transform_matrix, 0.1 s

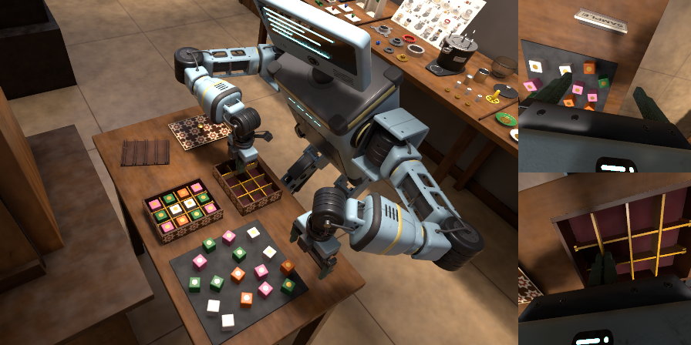R 371 -47 48, 0 0 -100, 3 100 0, 2. L 435 362 144, 0 -1 -100, 2 100 -1, 110. Base. Camera 880 624 968, -45 -50 -74, -82 57 11
right matrix: -1.000 0.031 0.003 0.371 0.031 1.000 -0.003 -0.047 -0.003 -0.003 -1.000 0.048; gripper: 0.002
left matrix: -1.000 0.020 -0.001 0.435 0.020 1.000 -0.007 0.362 0.001 -0.007 -1.000 0.144; gripper: 0.110
base: 0.000 0.000 0.000

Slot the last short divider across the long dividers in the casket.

right matrix: -0.999 0.032 0.004 0.371 0.032 0.999 -0.002 -0.047 -0.004 -0.002 -1.000 0.038; gripper: 0.000
